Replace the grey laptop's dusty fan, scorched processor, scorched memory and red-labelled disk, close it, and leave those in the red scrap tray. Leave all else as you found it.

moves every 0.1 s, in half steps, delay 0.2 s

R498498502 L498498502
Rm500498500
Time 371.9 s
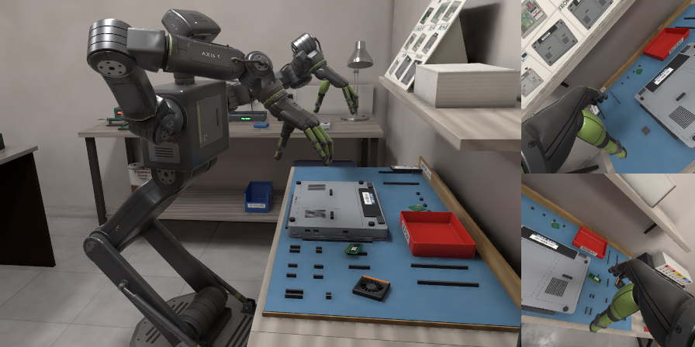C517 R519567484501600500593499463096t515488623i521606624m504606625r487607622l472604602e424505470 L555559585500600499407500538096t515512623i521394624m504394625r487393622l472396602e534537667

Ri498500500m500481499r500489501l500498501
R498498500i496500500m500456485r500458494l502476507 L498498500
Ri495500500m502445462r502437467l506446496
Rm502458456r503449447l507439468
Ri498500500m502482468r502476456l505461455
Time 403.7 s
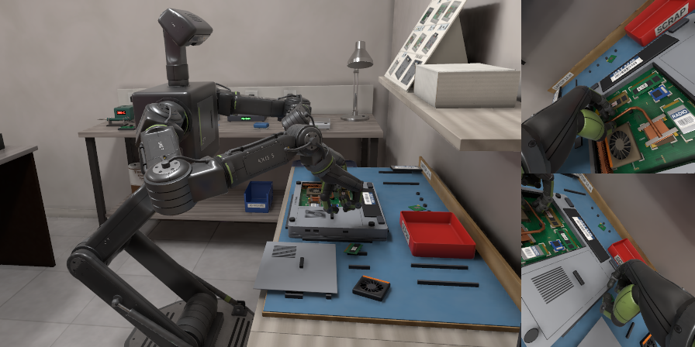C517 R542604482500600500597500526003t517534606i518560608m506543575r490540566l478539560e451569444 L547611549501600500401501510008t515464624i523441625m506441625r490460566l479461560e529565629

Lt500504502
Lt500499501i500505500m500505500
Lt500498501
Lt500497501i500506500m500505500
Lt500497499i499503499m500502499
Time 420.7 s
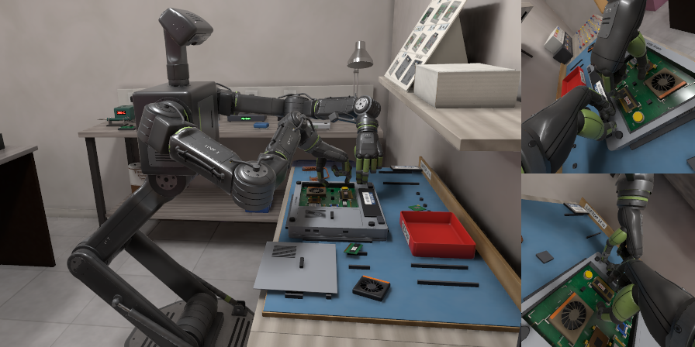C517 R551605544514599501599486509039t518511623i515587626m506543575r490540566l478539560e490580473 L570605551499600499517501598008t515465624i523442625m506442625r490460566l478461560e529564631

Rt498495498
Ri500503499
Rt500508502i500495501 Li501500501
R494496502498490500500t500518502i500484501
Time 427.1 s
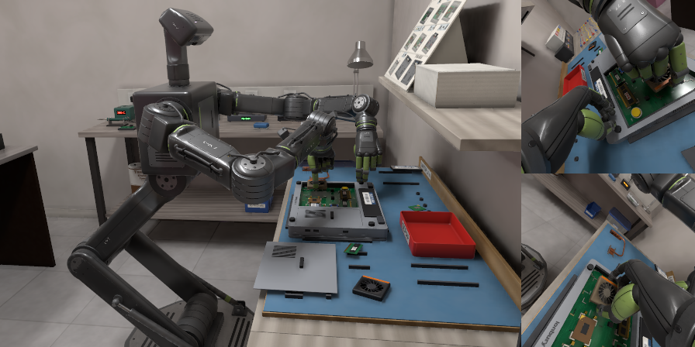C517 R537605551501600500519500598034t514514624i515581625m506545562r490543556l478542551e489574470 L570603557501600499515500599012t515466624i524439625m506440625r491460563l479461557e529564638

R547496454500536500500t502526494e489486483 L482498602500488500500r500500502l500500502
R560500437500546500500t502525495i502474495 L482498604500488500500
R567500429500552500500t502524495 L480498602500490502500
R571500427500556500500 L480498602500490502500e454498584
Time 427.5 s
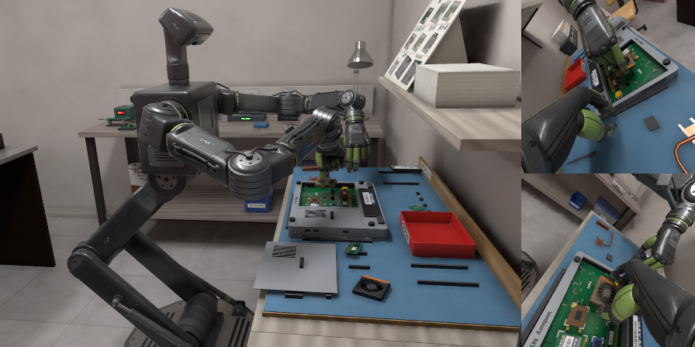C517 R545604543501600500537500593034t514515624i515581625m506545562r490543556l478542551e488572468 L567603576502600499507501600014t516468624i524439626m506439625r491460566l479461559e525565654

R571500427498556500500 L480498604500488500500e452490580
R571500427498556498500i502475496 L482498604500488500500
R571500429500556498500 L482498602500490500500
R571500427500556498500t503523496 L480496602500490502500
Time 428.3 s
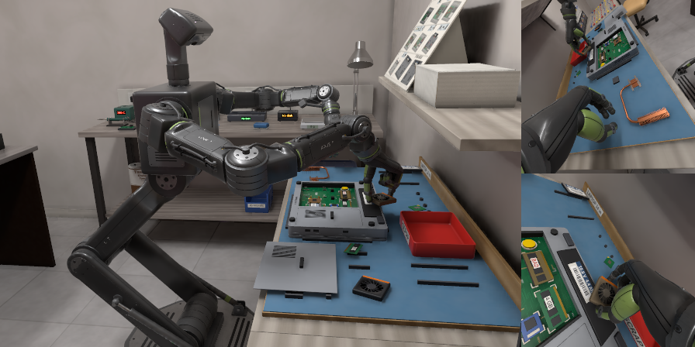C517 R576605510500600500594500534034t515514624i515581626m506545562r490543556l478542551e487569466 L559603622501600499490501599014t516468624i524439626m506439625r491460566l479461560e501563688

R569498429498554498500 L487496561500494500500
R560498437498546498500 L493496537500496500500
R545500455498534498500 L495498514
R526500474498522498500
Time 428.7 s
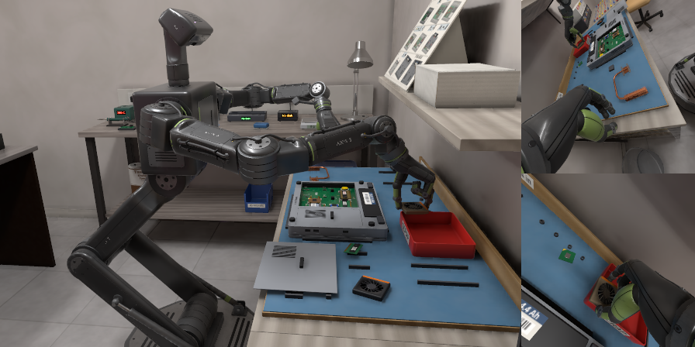C517 R591605494499600500600501493035t516514624i515581626m506545562r490543556l478542551e494565473 L557602638501600499484501599014t516468624i524439626m506439625r491460566l479461560e490561697

R509498489
hold
hold
hold
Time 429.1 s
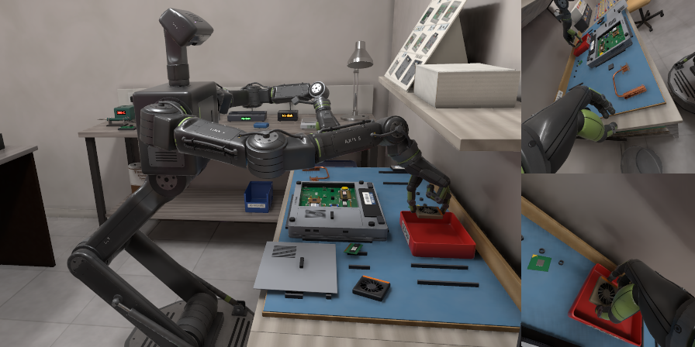C517 R596605489500600499598500480035t516514624i515581626m506545562r490543556l478542551e498564478 L556603639501600499484501599014t516468624i524439626m506439625r491460566l479461560e488561697

hold
hold
L498496496
hold
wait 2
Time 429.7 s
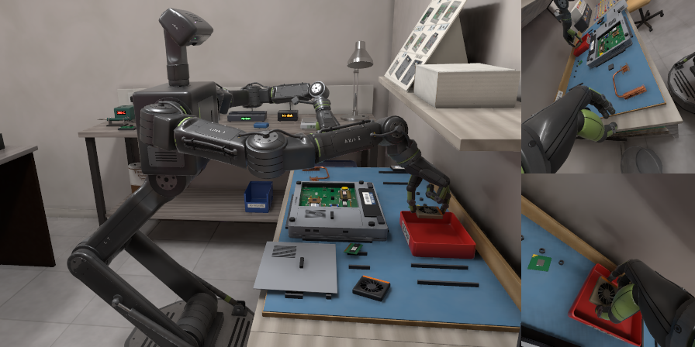C517 R596605489500600499598500480035t516514624i515581626m506545562r490543556l478542551e498564478 L556602639501600499484501599014t516468624i524439626m506439625r491460566l479461560e489561697

R502512504502498500500
R507528508
R506538506502498500500
R504540502
R500534500
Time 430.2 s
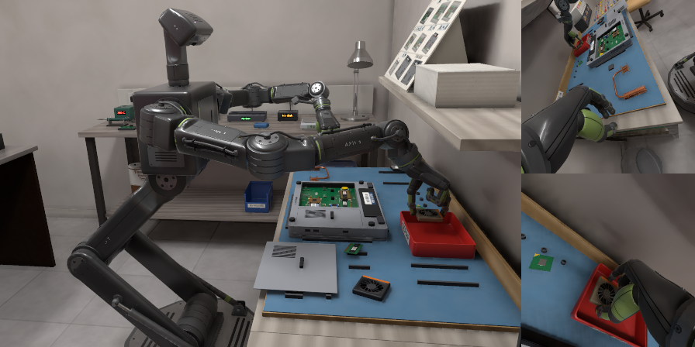C517 R597609490500600500598500481035t516514624i515581626m506545562r490543556l478542551e499565480 L556602639501600499484501599014t516468624i524439626m506439625r491460566l479461560e489561697

R498522498
R498510498
hold
hold
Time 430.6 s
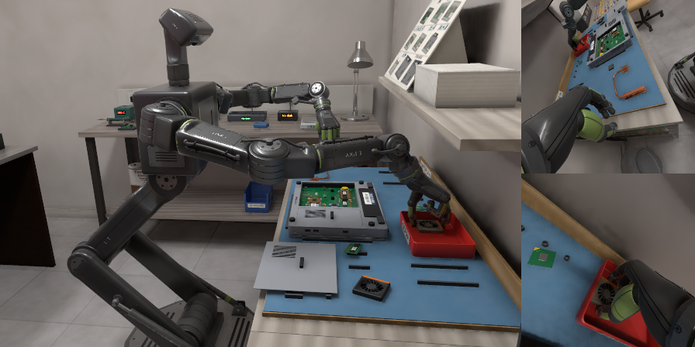C517 R598616491500600500598500482035t516513624i515580626m506545562r490543556l478542551e499569481 L556602639501600499484501599014t516468624i524439626m506439625r491460566l479461560e489561697

hold
R496502500t503525496i502477496
R496500498t502519497i501483497
Rt500506500i500494500
Rt499499500i500501500
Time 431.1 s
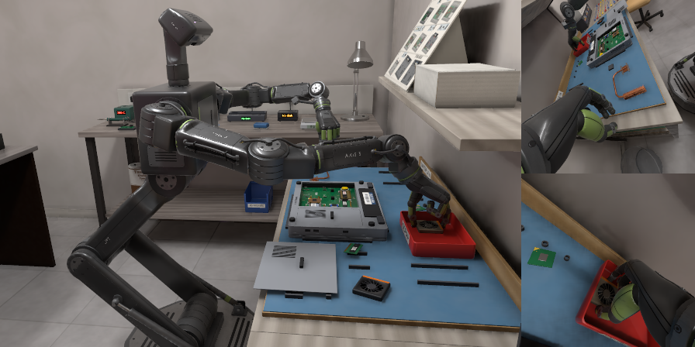C517 R598616491501600500598500481035t516513624i515580626m506545562r490543556l478542551e499569481 L556602639501600499484501599014t516468624i524439626m506439625r491460566l479461560e489561697

Rt499497500i500503500
Rt500496500i501505500
R498500498t500494500i501507500m500499505r500498503l500499504
Rt499496500i500507500m500499506r500498506l500499503
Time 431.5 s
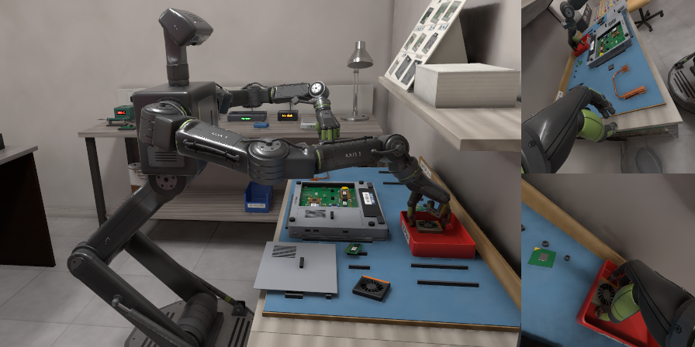C517 R598616491500600500598500482038t516511625i515582625m506545562r490543556l478542551e499569481 L556602639501600499484501599014t516468624i524439626m506439625r491460566l479461560e489561697

Rt499499500i500506500m500500506r500499504l501498506
Rm500500506r500500502l500500503
Rm500500505r500500502l500500503
Rm500499505l500500502
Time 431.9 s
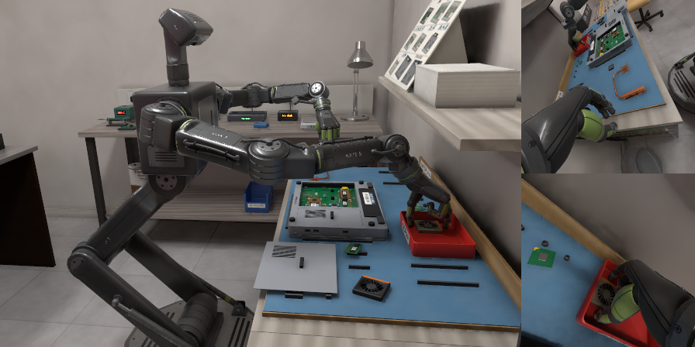C517 R598616491500600500598500481046t515506625i515589626m506545568r490541561l478540555e499569481 L556602639501600499484501599014t516468624i524439626m506439625r491460566l479461560e489561697

Rr500500502
Ri500500499r500500502
Ri500499500r500500502l501500501
Ri500499500r500500502 Lt499504501i499493501m500503498
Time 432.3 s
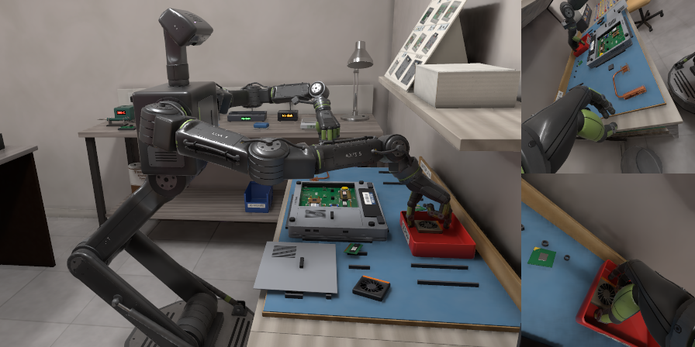C517 R598616491500600500598500481045t515507625i515589625m506544574r490541563l478540558e499569481 L556602639501600499484501599014t516468624i524439626m506439625r491460566l479461560e489561697

Ri500498500 Lt499518503i498479503m499513486
Rr500499501l500499501 Lt499533501i497466501m499519466
Rr500499501 Lt500538498i494465497m500513457
Ri500498500 Lt501528496i494476495m501503466
Li495489497m501499483
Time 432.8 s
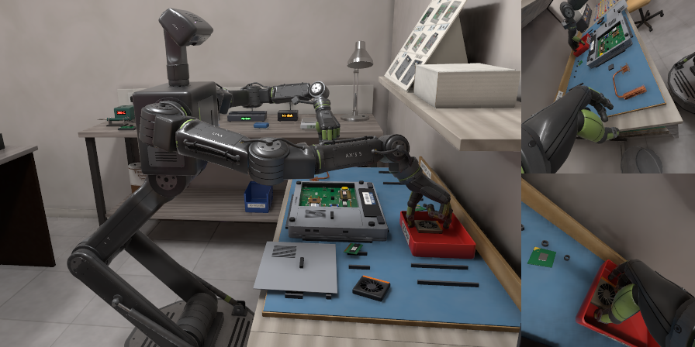C517 R598616491500600500598500481044t515507625i515589625m506544574r490541565l479540559e499569482 L556602639501600499484501599034t514484627i522418628m505453609r491460566l479461560e489561697

Li497496499m500499494
Lm500500498
Rt500499500i499500501 Lt500498500i499501500
R496486498 L495498486t500485501i500512501
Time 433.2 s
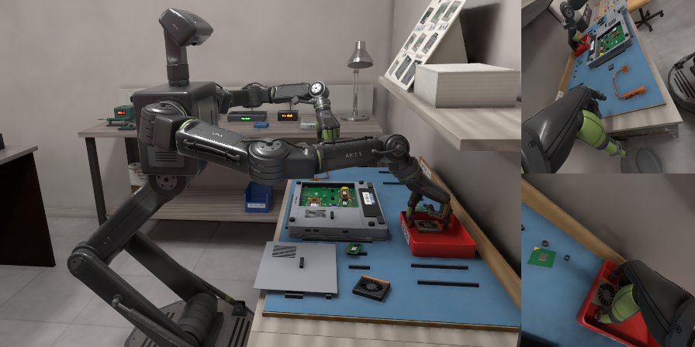C517 R598616491500600500598500481044t515507625i515588625m506544574r490540566l478539560e499569482 L556602639501600499484501599071t515512623i516394624m506457575r491460566l479461560e489561697

R496468498i500500501 L491498467500502500500t500483498i500512501
R498454498 L485498439498506500500t500485494i500511499e521498488
R498452498 L480496415498508500500t500487487i500511489e527502484
R498464498 L477496403498508500500t500489486i500513483e534510477
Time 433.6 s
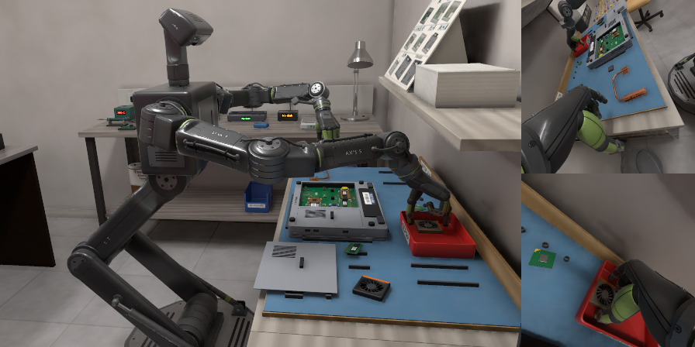C517 R598613491500600500598500481045t515506625i514588626m506544574r490540566l478539560e499568481 L556603636501600499484501599053t516500624i515406626m506456574r491460566l479461560e489561697

R498482500i500500499 L476498397498508500500t501488489i501511485e544512469
L476500397498510498500t500495494i501509492e544512467
L476498397496510498500t501495498i501503498e545512463
L474498398496510500500t500497499i500504499
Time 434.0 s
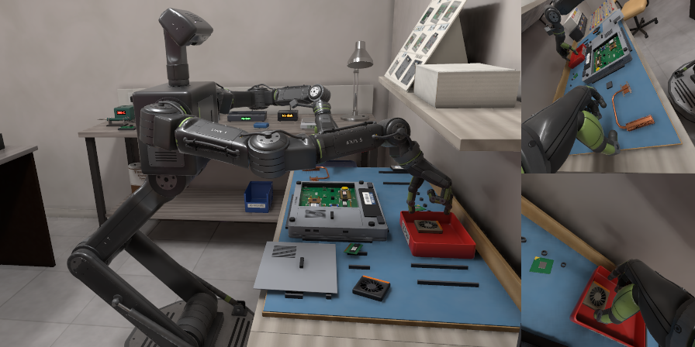C517 R598606491500600501598500481045t515506625i515587626m506544574r490540566l478539560e499564481 L550602613500600498491502600027t516482608i516423609m506456574r491460566l479461560e499563690

L474498398498510500500t500496499i500503499r499500499l500500499
L476498399498508498500t500499500i500501500r499500500l500500499
L476498399496508498500t500498499i501505498m500500499r500499499
L474498400496510500500t500502500i500501500m501500500r500500501l500500501e549508432
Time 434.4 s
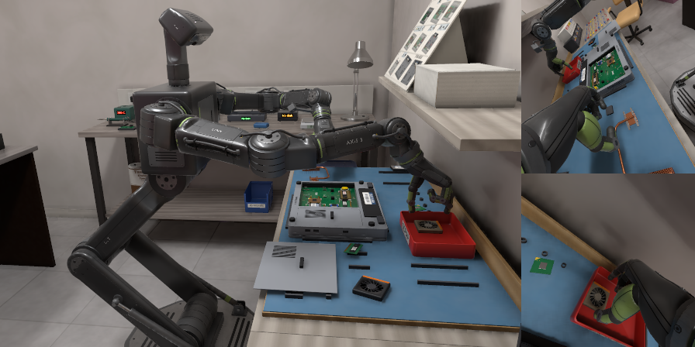C517 R598606491500600501598500481045t515506625i515588625m506544574r490540566l478539560e499564481 L545603591500600496499504600021t516478606i517428607m506456574r490460566l479461559e510566679

L474498400498510500500t500501500i500499500m500500501e547502430
L476498399498508498500m500500501e544504422
L476498399496508498500e538504423
L474498400496510498500
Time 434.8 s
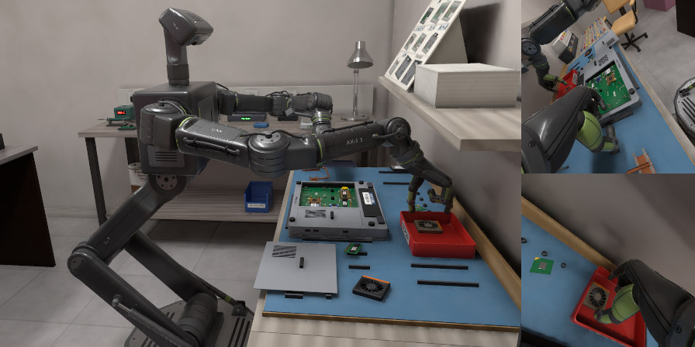C517 R598606491500600501598500481045t515506625i515588625m506544574r490540566l478539560e499564481 L540603571499600494505506600021t516479606i517429607m507457574r490460566l479461560e518567668

L474498400496510498500
L477500407498508500500
L480500417498506500500
L483506439496506498500
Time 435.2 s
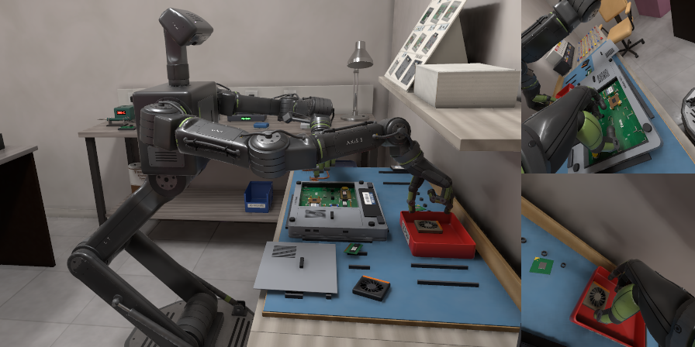C517 R598606491500600501598500481045t515506625i515588625m506544574r490540566l478539560e499564481 L535603549500600492513508599022t516479606i517428607m506457575r490460567l478461560e526568649

L489518467
L495520488
L498510498500500500500
hold
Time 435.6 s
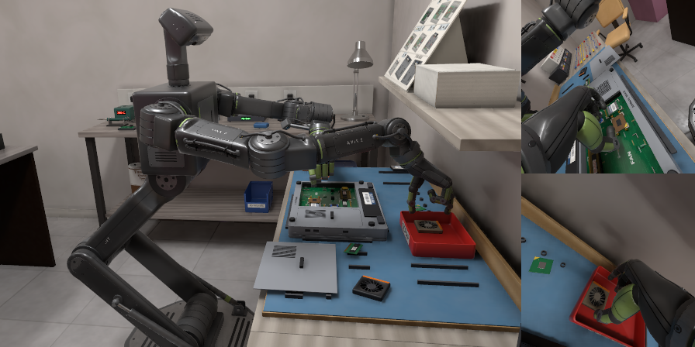C517 R598606490500600501598500481045t515506625i515588625m506544574r490540566l478539560e499564481 L532606535499600491517509598022t516479606i517428607m506457575r490460567l478461560e528570636

hold
hold
hold
L498496504
R498496502 L498496506
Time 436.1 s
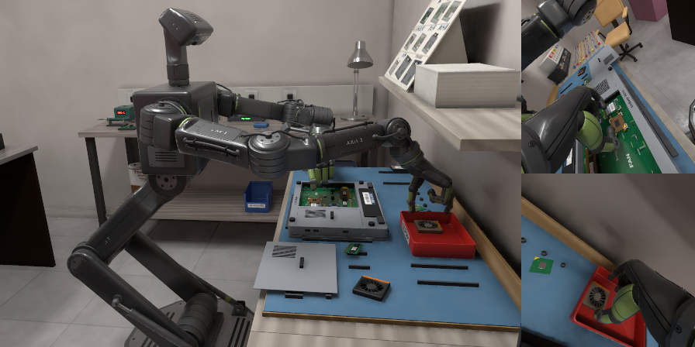C517 R598606490500600501598500481045t515506625i515588625m506544574r490540566l478539560e499564481 L532607534499600491517509598022t516479606i517428607m506457575r490460567l478461560e528570636

hold
hold
L498500500
L500512500
L500526502
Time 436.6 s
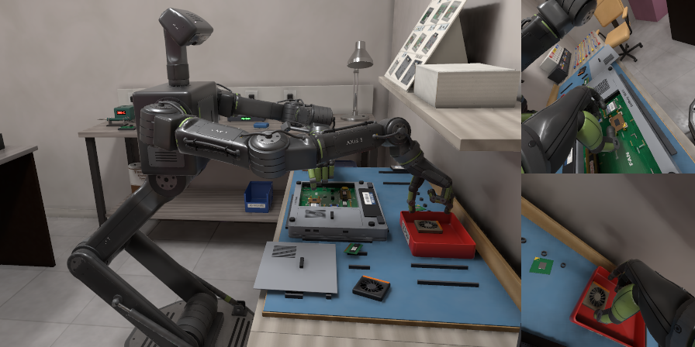C517 R598606490500600501598500481045t515506625i515588625m506544574r490540566l478539560e499564481 L532606535499600491517509598022t516479606i517428607m506457575r490460567l478461560e528570637

L500532502e496516502
L500532500498500502500e496516500
L500530500e496516498
L500528500e496514498
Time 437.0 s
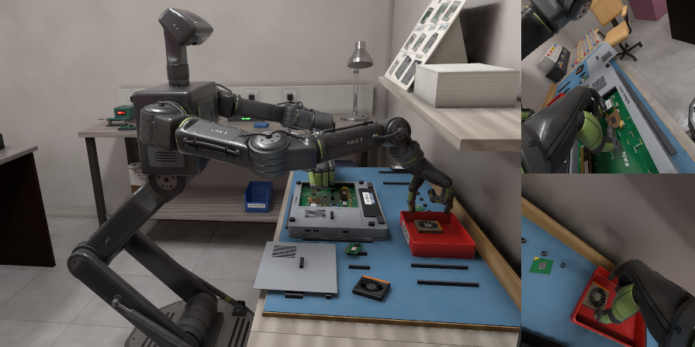C517 R598606490500600501598500481045t515506625i515588625m506544574r490540566l478539560e499564481 L532611535499600491517509598022t516479606i517428607m506457575r490460567l478461560e527573637

L498516502
L498504502
Li500500501
hold
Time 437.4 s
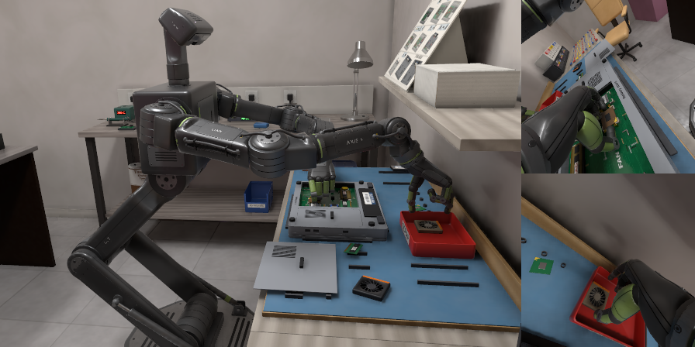C517 R598606491500600501598500481045t515506625i515588625m506544574r490540566l478539560e499564481 L532616534498599490517510598021t516479606i517428607m506457575r490460567l478461560e527575637

Lt501495500i500504501
hold
Li501504501
Lt500501500i500501500
Lt500498499i501504499m500500498r500499498l500500498
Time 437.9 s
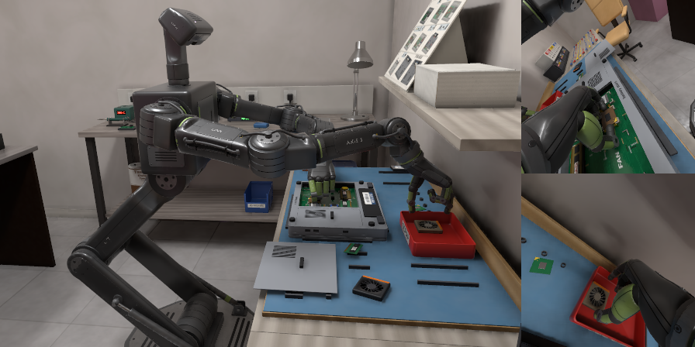C517 R598606491500600501598500481045t515506625i515588625m506544574r490540566l478539560e499564481 L532616534498599489517511598018t517476606i517430607m506457575r490460566l478461560e526575637

Lt500494498i501508497m500500497r500500497l501500497
Lt500492498i501509497m500500497r500500497
Lt500491498i501510497m500500497r500500497l501499497
Lm500500497r500500497
Lm500500497r500500497l501500498
Lt501492498m500500497r500500497l500500498
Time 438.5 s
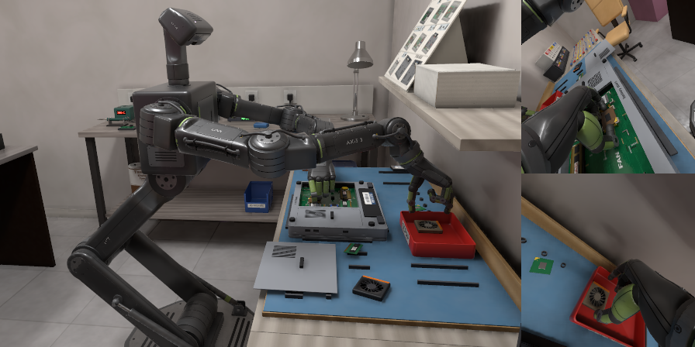C517 R598606491500600501598500481045t515506625i515588625m506544574r490540566l478539560e499564481 L532616534498599489517511598017t517475606i517430607m506456571r490460563l479460556e526575637

R498496500
R498490502 L498496502m500500497r500499497l500500498
R498486502 L498486502
R496488502 L498468502i502510496m500500497r500499498l500499498
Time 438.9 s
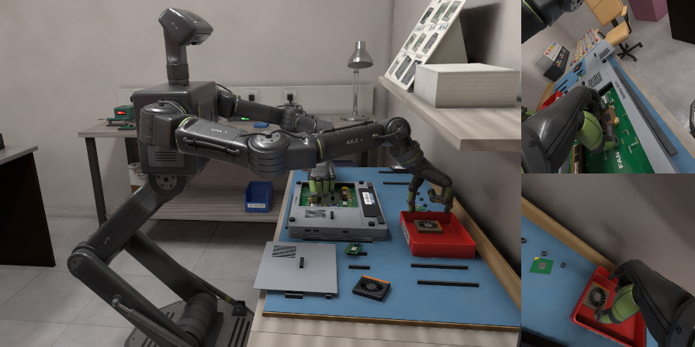C517 R598606490500600501598500481045t515506625i515588625m506544574r490540566l478539560e499564481 L532616534498599490517510598017t517475606i517430608m506456567r490460560l479460554e527575637

L498452504
L498446502
L498452502m500499498r500499499l500499499
L498470502
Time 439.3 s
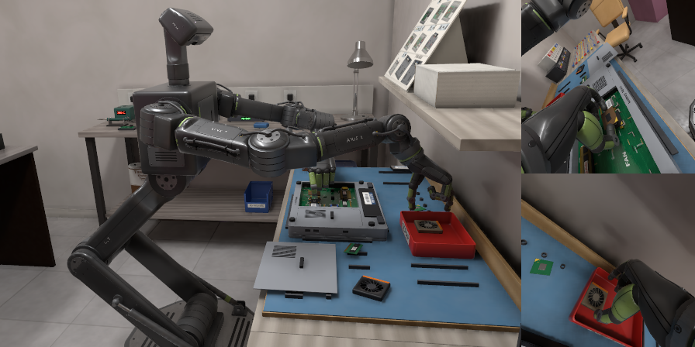C517 R598604491500600501598500481045t515506625i515588625m506544574r490540566l478539560e499563480 L532608535499600490517510598016t518475606i517431608m506456564r490459557l478459552e528571637

hold
Lr499499499
hold
hold
hold
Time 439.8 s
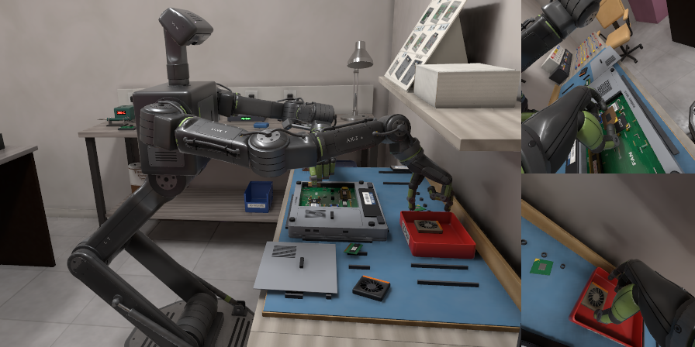C517 R598604491500600501598500481045t515506625i515588625m506544574r490540566l478539560e499563480 L532604535498600490517510598017t518475606i517431608m506455562r490458556l478458551e528569637

B500499496
L498498500 B502495486
B503488472
B504482459
B505477447
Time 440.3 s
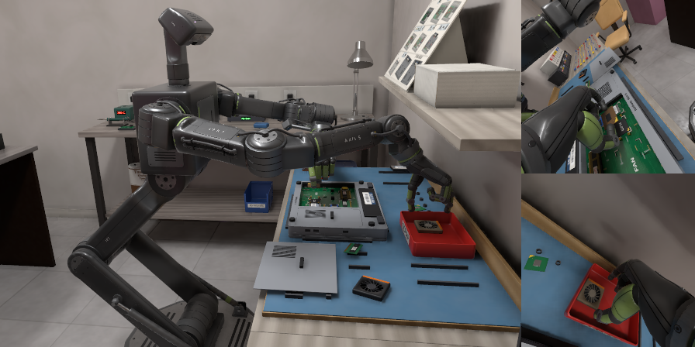C517 R595604482500600500597500477045t515506625i515588625m506544574r490540566l478539560e495563475 L531604529498599490521510597017t518475606i517431608m506455562r490458556l478458551e531569630

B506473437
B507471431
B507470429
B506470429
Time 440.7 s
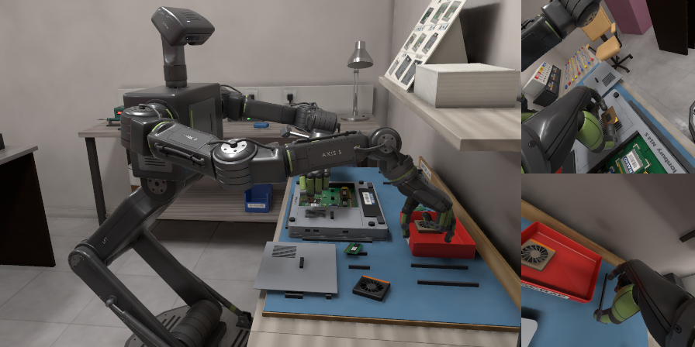C517 R574604441500600501591500460045t515506625i515588625m506544574r490540566l478539560e476563453 L520604499496600491539510592017t518475606i517431608m506455562r490458556l478458551e539569599

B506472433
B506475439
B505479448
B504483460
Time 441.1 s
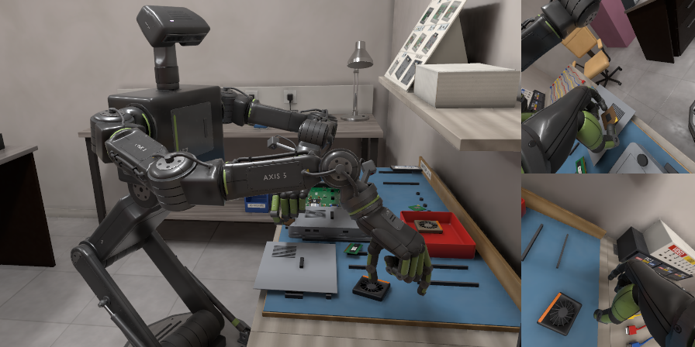C517 R547604405500600501583500444045t515506625i515588625m506544574r490540566l478539560e455563438 L505604472495600492555510583017t518475606i517431608m506455562r490458556l478458551e542569571

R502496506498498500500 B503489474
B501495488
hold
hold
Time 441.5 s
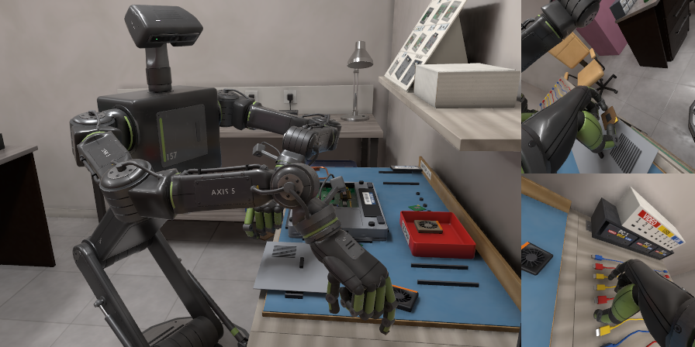C517 R528604386500600501576500435045t515506625i515588625m506544574r490540566l478539560e437563428 L493604457494600493564509577017t518475606i517431608m506455562r490458556l478458551e540569548

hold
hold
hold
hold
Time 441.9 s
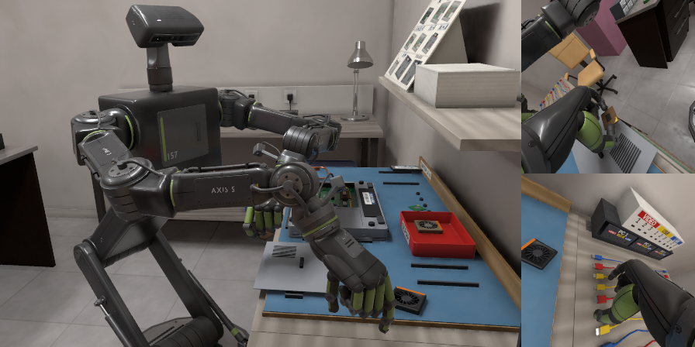C517 R528604387500600500576500436045t515506625i515588625m506544574r490540566l478539560e438563428 L493604458494600492564510577017t518475606i517431608m506455562r490458556l478458551e540569548

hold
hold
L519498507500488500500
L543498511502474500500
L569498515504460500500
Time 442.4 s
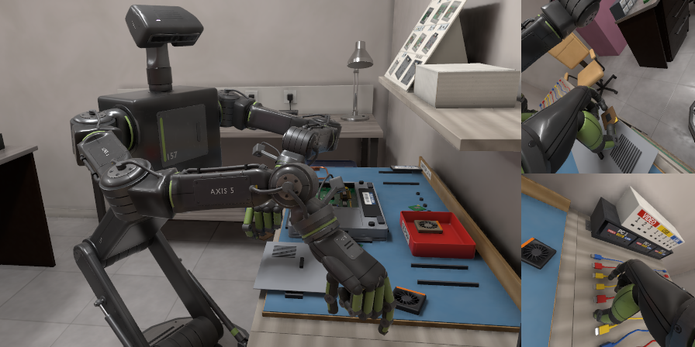C517 R528604387500600500576500436045t515506625i515588625m506544574r490540566l478539560e437563428 L493604458494600492564510577017t518475606i517431608m506455562r490458556l478458551e540569548

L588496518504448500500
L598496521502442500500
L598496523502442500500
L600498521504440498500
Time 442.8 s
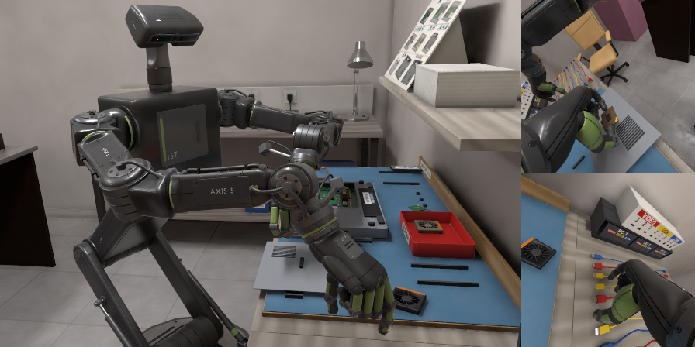C517 R528604387500600500576500436045t515506625i515588625m506544574r490540566l478539560e437563428 L510604461496600494534507594017t518475606i517431608m506455562r490458556l478458551e545567560

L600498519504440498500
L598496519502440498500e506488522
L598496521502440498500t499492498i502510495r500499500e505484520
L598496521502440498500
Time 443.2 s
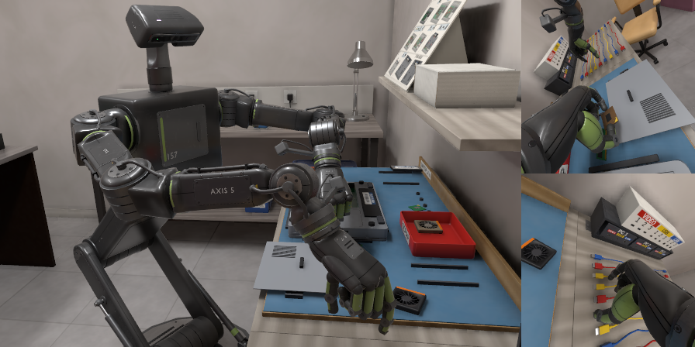C517 R528604387500600500576500436045t515506625i515588625m506544574r490540566l478539560e437563428 L533604465499600495489505599017t518475606i517431608m506455562r490458556l478458551e546565567

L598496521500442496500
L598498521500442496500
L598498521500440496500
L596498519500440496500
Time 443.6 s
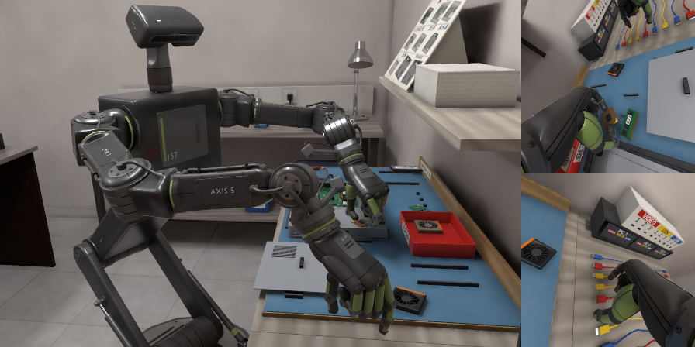C517 R528604387500600500576500436045t515506625i515588625m506544574r490540566l478539560e437563428 L552604468502600496452505587017t517475607i518431608m506455562r490457556l478458551e547563569

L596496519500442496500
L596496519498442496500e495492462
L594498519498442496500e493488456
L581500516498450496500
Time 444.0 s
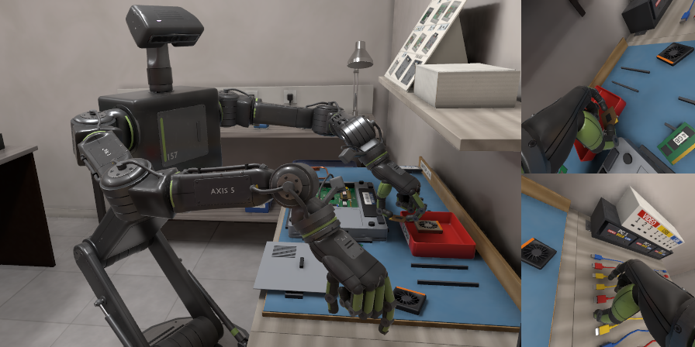C517 R528604387500600500576500436045t515506625i515588625m506544574r490540566l478539560e437563428 L575604472505600498418506557017t517476607i518431607m506455562r490457556l478458551e546563565

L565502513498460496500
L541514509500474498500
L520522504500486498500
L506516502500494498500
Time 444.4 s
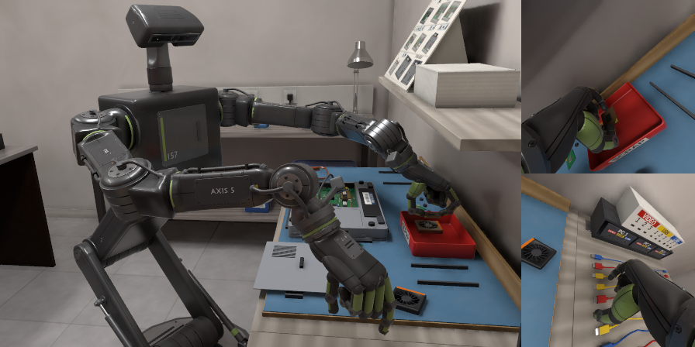C517 R528604387500600500576500436045t515506625i515588625m506544574r490540566l478539560e437563428 L594604476508600498403508522017t517476607i518431607m506455562r490457556l478458551e545561557

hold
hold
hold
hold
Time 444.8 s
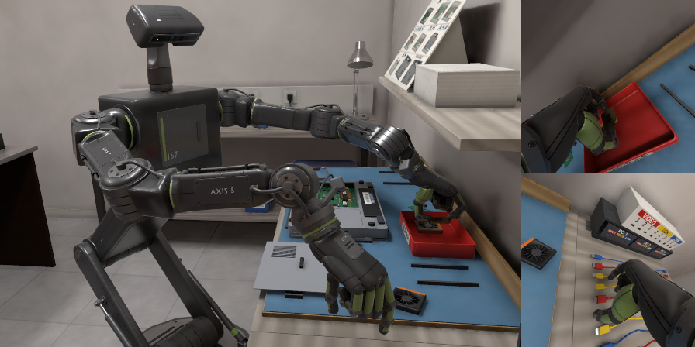C517 R528604387500600500576500436045t515506625i515588625m506544574r490540566l478539560e437563428 L596608476509600499402509516017t517476607i518431607m506455562r490457556l478458551e544563555

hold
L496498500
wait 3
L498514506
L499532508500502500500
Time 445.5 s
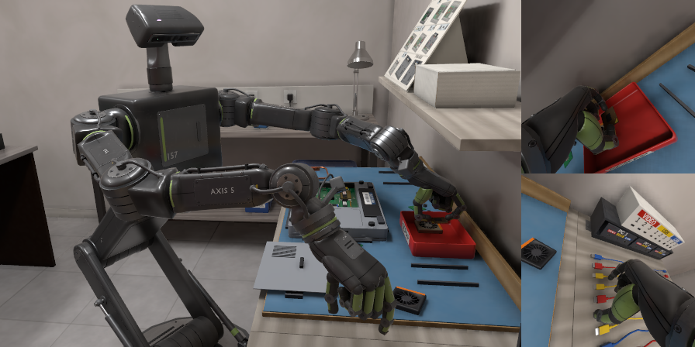C517 R528604387500600500576500436045t515506625i515588625m506544574r490540566l478539560e437563428 L596608476509600499402509516017t517476607i518431607m506455562r490457556l478458551e544563555

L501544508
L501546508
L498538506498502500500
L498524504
